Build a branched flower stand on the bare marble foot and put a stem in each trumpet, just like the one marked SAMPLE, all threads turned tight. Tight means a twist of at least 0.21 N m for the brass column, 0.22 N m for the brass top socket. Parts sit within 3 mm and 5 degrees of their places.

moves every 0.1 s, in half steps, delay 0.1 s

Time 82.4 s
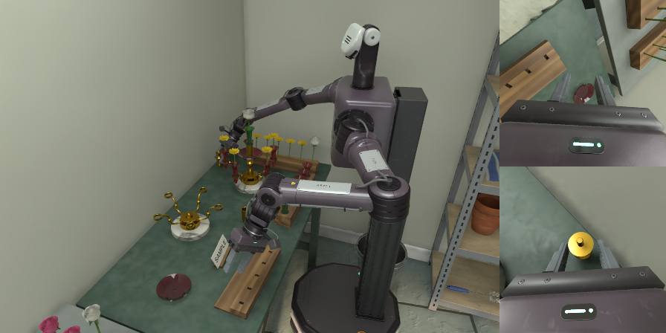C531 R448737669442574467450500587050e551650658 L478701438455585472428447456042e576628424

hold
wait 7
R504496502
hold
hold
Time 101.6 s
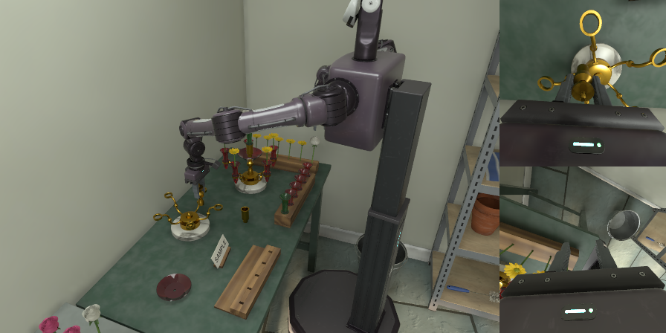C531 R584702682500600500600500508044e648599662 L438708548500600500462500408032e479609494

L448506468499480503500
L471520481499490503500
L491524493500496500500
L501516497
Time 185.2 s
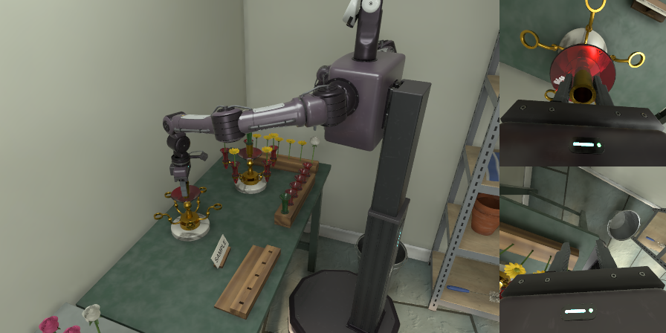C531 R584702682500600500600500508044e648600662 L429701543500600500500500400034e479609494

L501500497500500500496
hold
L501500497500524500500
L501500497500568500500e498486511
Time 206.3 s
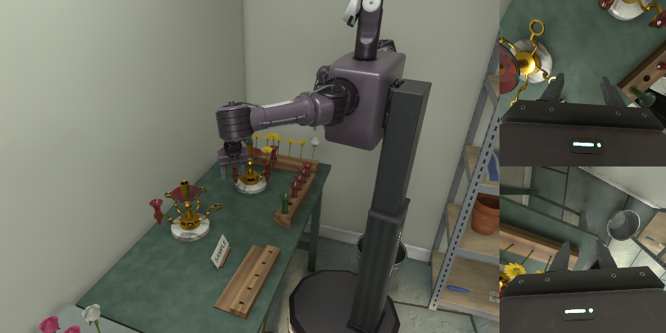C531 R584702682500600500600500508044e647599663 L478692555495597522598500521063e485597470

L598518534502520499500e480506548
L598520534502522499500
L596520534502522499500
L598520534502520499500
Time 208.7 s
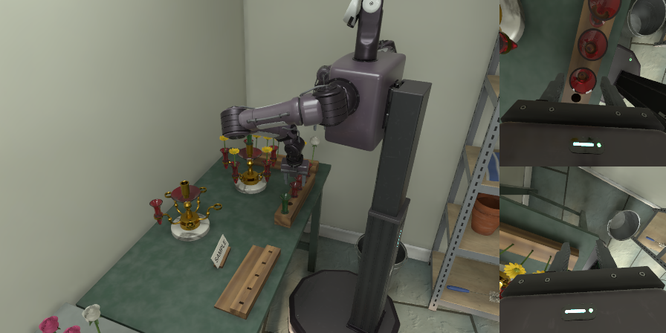C531 R584702682500600500600500508044e648600662 L541720578507597525597500474063e483619518

L501512497
hold
hold
L501498497500500500480
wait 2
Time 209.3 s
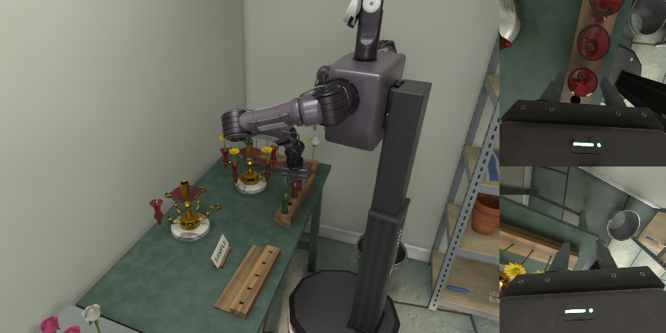C531 R584702682500600500600500508044e648600662 L541721578507597525597500474063e483620518

hold
hold
hold
L499488496
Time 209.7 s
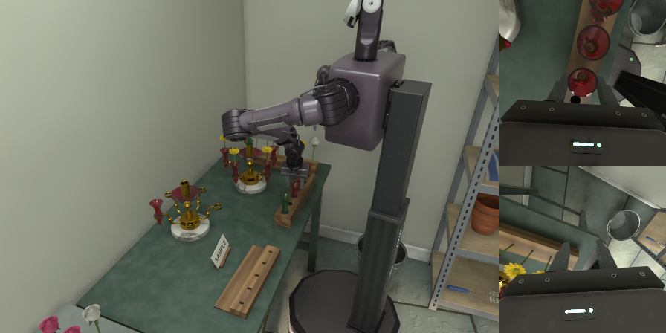C531 R584702682500600500600500508044e648600662 L541721578507597525597500474049e483620518

L499468496
L501450497
L502444499
L489446498
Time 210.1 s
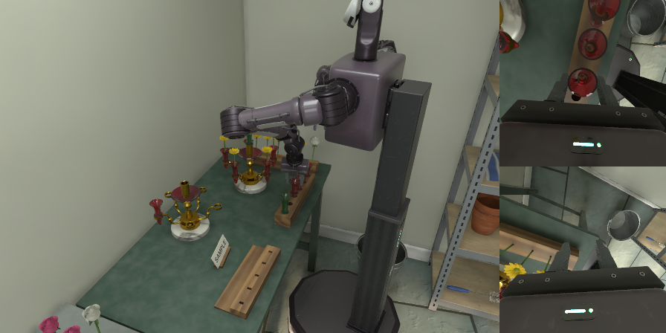C531 R584702682500600500600500508044e648600662 L540715578507597525597500474049e482617517

L466454494500496500500
L438464489500492500500e484458452
L414470487500490500500
L401472488500490500500
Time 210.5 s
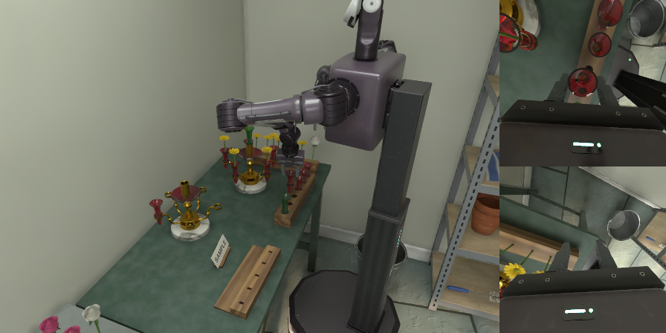C531 R584702683500600500600500508044e647599663 L530704577506597525598500478049e479606507

L399472487500490500500
L399472487501488502500
L400472488501488502500
L401472488500490500500
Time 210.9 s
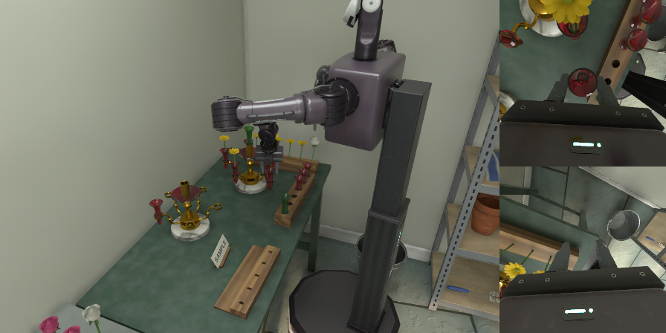C531 R584702682500600500600500508044e647599662 L510699575504597525599500485049e479601495

L399472487500488500500
L398472485501488502500
L399472487501490502500e504478483
L399472487500488500500
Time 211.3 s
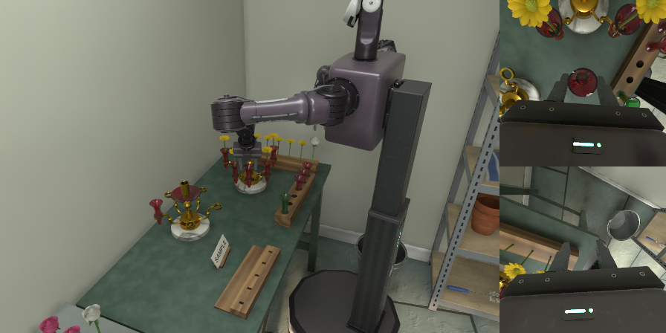C531 R584702682500600500600500508044e648599662 L485692572501597526600500495049e480596485

L399472487500488500500
L401472486501488502500
L401472488501488502500
L401472486500490500500
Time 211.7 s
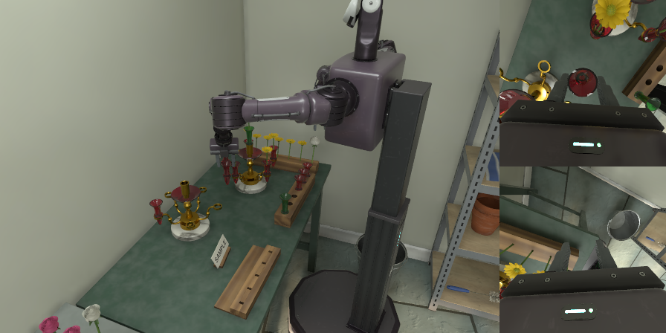C531 R584702682500600500600500508044e648599662 L462686570499597526600500504049e480593484

L401472486500490500500
L401470488501488502500
L400470488499488503500
L401478486498488501500
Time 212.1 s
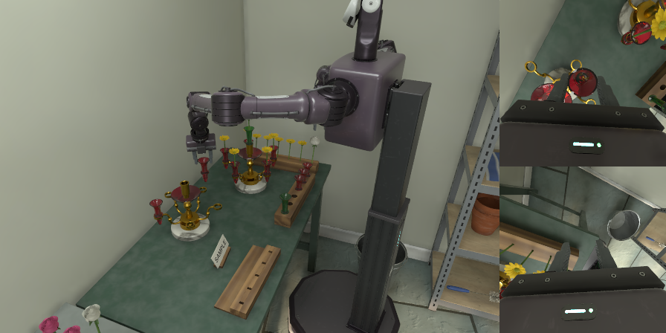C531 R584702682500600500600500508044e648599662 L440680567497597526599500513049e480592489

L401490486500488500500
L401508486501488502500
L403524485501488502500
L419532488501490502500e504536601
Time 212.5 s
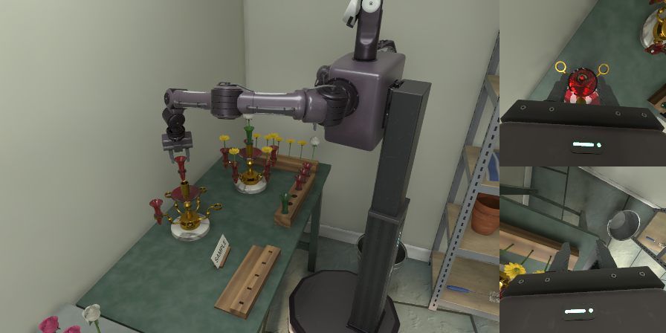C531 R584702682500600500600500508044e648599662 L417680565495597525598499521049e478595505

Re493500503 L443534491499494503500e512542594
L468534495499496503500e513542570
L488534496
L498520494
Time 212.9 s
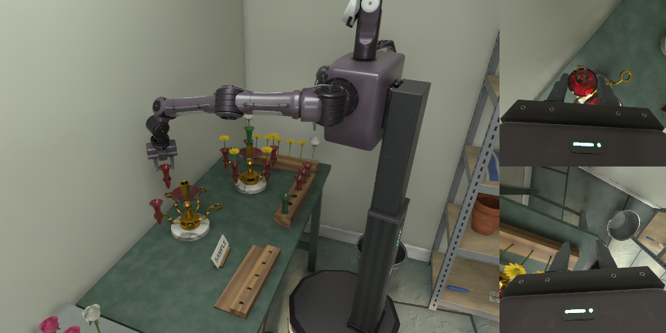C531 R584702682500600500600500508044e648600662 L405688564494597524597500526049e480602519

L504512492
hold
hold
hold
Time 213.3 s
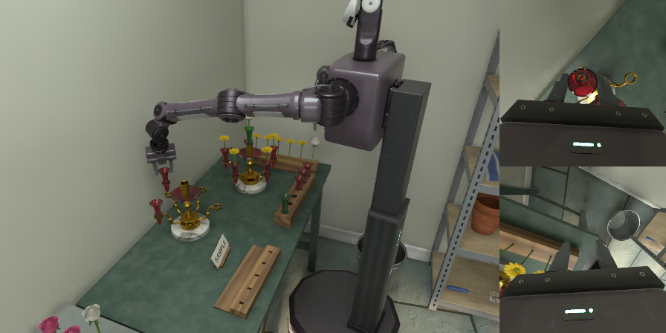C531 R584702682500600500600500508044e648600662 L405690564493597525597500526049e481604519

L507498497
L507500495
L506510493
L509522495
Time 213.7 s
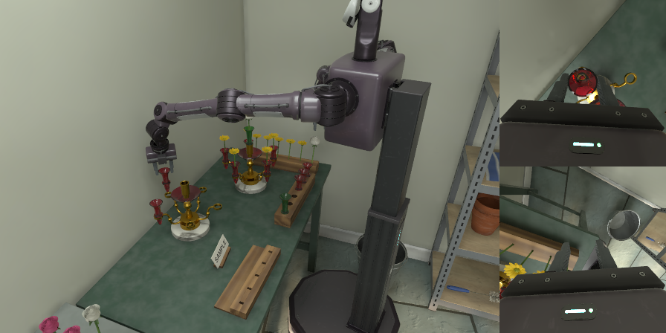C531 R584702682500600500600500508044e648600662 L405691564493597525597500526049e481604519

L507530497
L505532496
L507536495
L505536496
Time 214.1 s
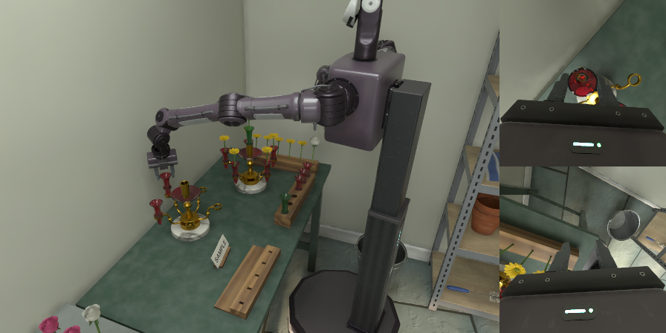C531 R584702682500600500600500508044e648600662 L405698564493597525597500526049e482610522

L505530496
L505520496
hold
L507500495
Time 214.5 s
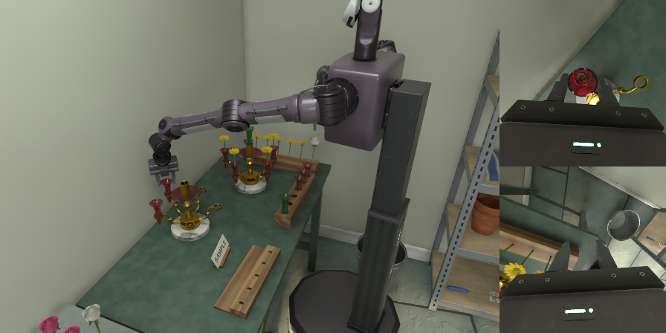C531 R584702682500600500600500508044e648600662 L405704564493597524597500526049e484614524

L507500495
hold
L507500495500500500512
hold
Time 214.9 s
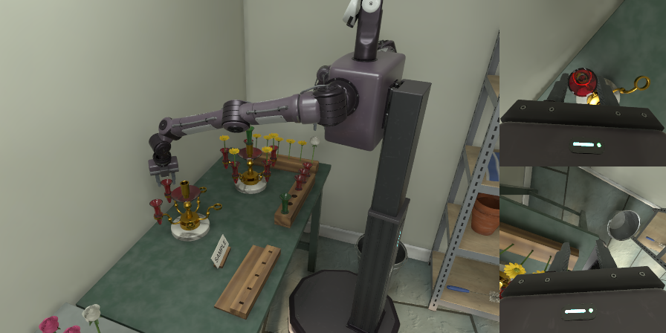C531 R584702682500600500600500508044e648600662 L405704564493597525597500526049e484614524

hold
hold
hold
hold
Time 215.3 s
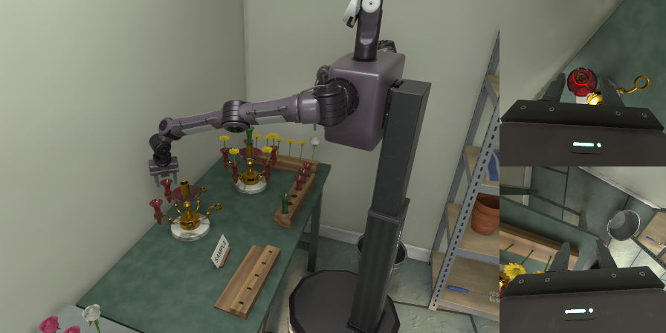C531 R584702682500600500600500508044e648600662 L405704564493597524597500526061e484614524

L505494496
L505474496
L511458496e491472488
L533462498499500498503
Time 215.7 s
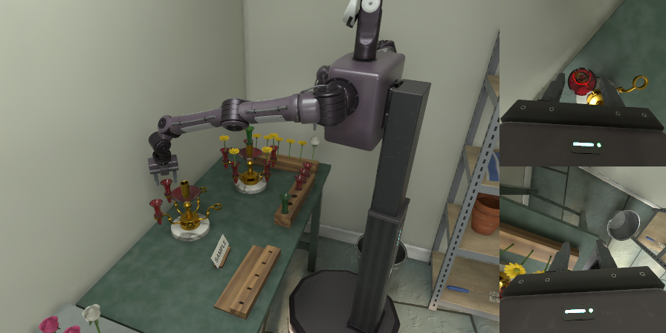C531 R584702682500600500600500508044e648600662 L405701564493597525597501526061e483613523

L557468504497502499500
L574470509497504499500
L590474513496506500500e493484426
L601480518495506498500e497488448
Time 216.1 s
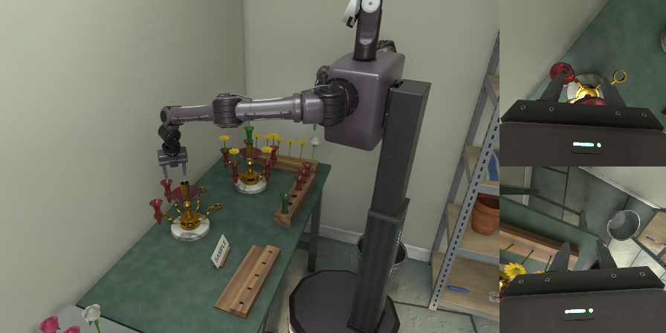C531 R584702682500600500600500508044e648600662 L421694566493597522597501523064e478603502

L604480521495506498500
L604482521495506498500
L603484519495506498500
L603484517495506498500
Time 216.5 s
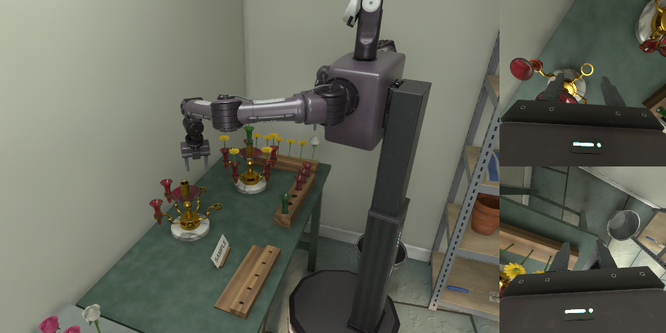C531 R584702682500600500600500508044e648599662 L440690570495598519598501520064e479601495

L603482517495506498500
L603482517495506498500
L601482518493506498500
L601482518494506500500
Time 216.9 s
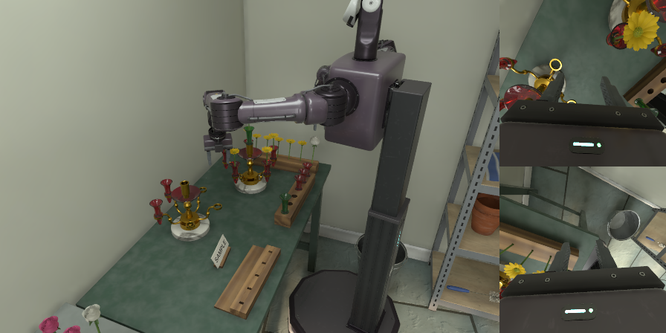C531 R584702682500600500600500508044e648599662 L466686575496599514599502515064e479599494

L601482520496506500500e499484530
L601482518495504498500e498474539
Re494502502 L600480516495504498500e502466551
L601482518495506498500e505460560
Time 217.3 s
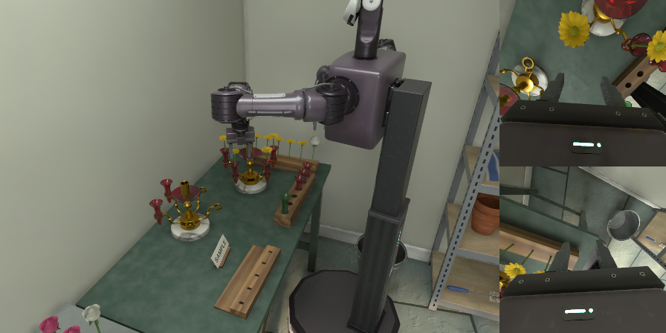C531 R584702683500600500600500508044e647599663 L488682580497599511599502511064e478594502

L601482518495506498500e513446568
L601482518496506500500e516452571
L600488516493506498500e520470576
L601490518495506498500e524470576
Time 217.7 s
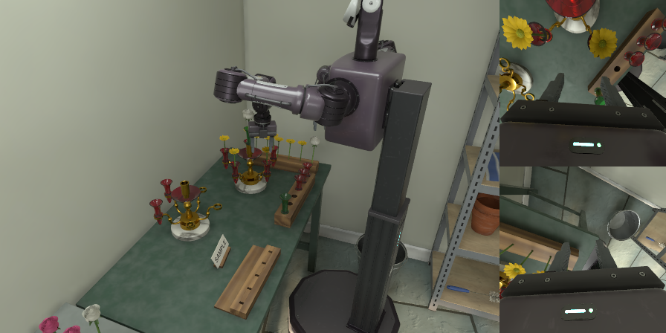C531 R584702682500600500600500508044e648600662 L510678585498600506600502507064e482584518

L601494518495506498500e529480579
L594512516495504498500e529504579
L583542512496504500500
L572566509497504499500
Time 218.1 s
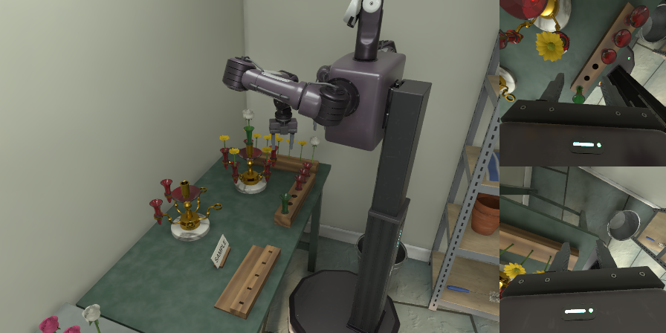C531 R584702682500600500600500508044e648600662 L531682589499600502600501503064e488584535

L561578509499504498500
L552582508499504498500
L547580506497502499500e528568547
L538570505
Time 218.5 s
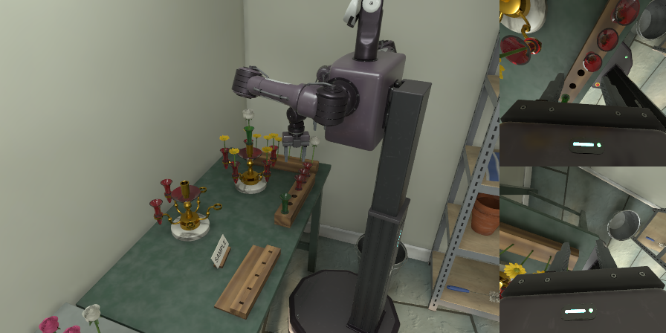C531 R584702682500600500600500508044e648600662 L543700591500600500600500501064e495598547

L524554502500502500500
L513542500
L506536498
L501526497
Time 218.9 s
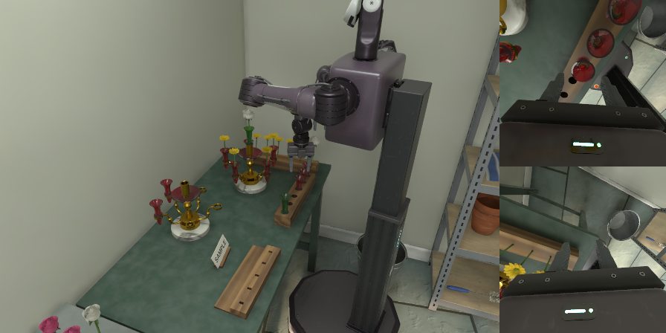C531 R584702682500600500600500508044e648599662 L547711592500600499600500500064e498605551

hold
L501500497
hold
hold
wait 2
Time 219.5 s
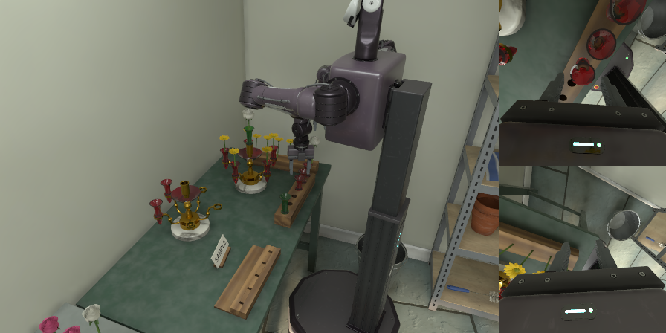C531 R584702682500600500600500508044e648599662 L547713592500600500600500500064e498606551

L499498496
hold
L499500496
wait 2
L501516497
